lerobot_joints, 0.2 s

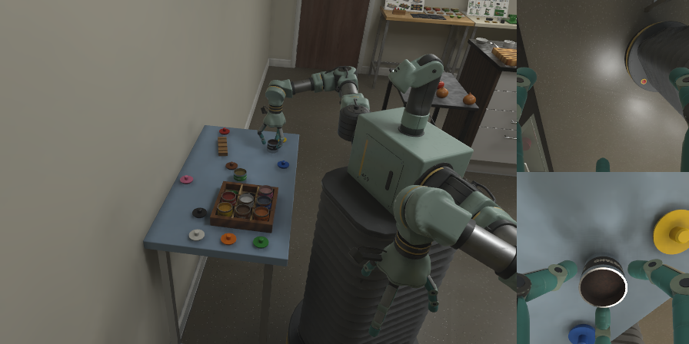R joints 86 123 -99 107 -119 92 -24, 117 -646 45, 0 0 -100, -94 34 0, 61, tips 0 -39 146, 33 19 146, -33 19 146. L joints 128 72 -100 125 -113 132 -83, 329 352 265, 0 0 -100, 0 -100 0, 142, tips 0 82 147, 71 -41 147, -71 -41 147. Torso joints 332. Base. Camera 791 695 908, -34 -75 -57, -92 39 4
{"right_j1.pos": 85.9, "right_j2.pos": 123.3, "right_j3.pos": -99.1, "right_j4.pos": 106.5, "right_j5.pos": -118.8, "right_j6.pos": 92.2, "right_j7.pos": -24.4, "right_grip.pos": 43, "right_thumb_x.pos": 0.0, "right_thumb_y.pos": -38.8, "right_thumb_z.pos": 146.1, "right_index_x.pos": 33.1, "right_index_y.pos": 19.1, "right_index_z.pos": 146.5, "right_middle_x.pos": -33.3, "right_middle_y.pos": 19.1, "right_middle_z.pos": 146.4, "left_j1.pos": 128.5, "left_j2.pos": 72.1, "left_j3.pos": -100.3, "left_j4.pos": 125.0, "left_j5.pos": -113.3, "left_j6.pos": 132.2, "left_j7.pos": -83.4, "left_grip.pos": 100, "left_thumb_x.pos": 0.0, "left_thumb_y.pos": 82.0, "left_thumb_z.pos": 146.6, "left_index_x.pos": 71.1, "left_index_y.pos": -41.0, "left_index_z.pos": 146.5, "left_middle_x.pos": -71.1, "left_middle_y.pos": -41.0, "left_middle_z.pos": 146.5, "t1.pos": 331.9, "forward.pos": 0.0, "left.pos": 0.0, "turn_left.pos": 0.0}

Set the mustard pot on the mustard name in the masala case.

{"right_j1.pos": 85.7, "right_j2.pos": 123.2, "right_j3.pos": -99.0, "right_j4.pos": 106.5, "right_j5.pos": -118.7, "right_j6.pos": 92.3, "right_j7.pos": -24.4, "right_grip.pos": 42, "right_thumb_x.pos": 0.0, "right_thumb_y.pos": -38.0, "right_thumb_z.pos": 146.1, "right_index_x.pos": 32.3, "right_index_y.pos": 18.4, "right_index_z.pos": 146.4, "right_middle_x.pos": -32.6, "right_middle_y.pos": 18.6, "right_middle_z.pos": 146.3, "left_j1.pos": 128.5, "left_j2.pos": 72.1, "left_j3.pos": -100.3, "left_j4.pos": 125.0, "left_j5.pos": -113.4, "left_j6.pos": 132.2, "left_j7.pos": -83.4, "left_grip.pos": 100, "left_thumb_x.pos": 0.0, "left_thumb_y.pos": 82.0, "left_thumb_z.pos": 146.6, "left_index_x.pos": 71.1, "left_index_y.pos": -41.0, "left_index_z.pos": 146.5, "left_middle_x.pos": -71.1, "left_middle_y.pos": -41.0, "left_middle_z.pos": 146.5, "t1.pos": 331.9, "forward.pos": 0.0, "left.pos": 0.1, "turn_left.pos": 0.0}
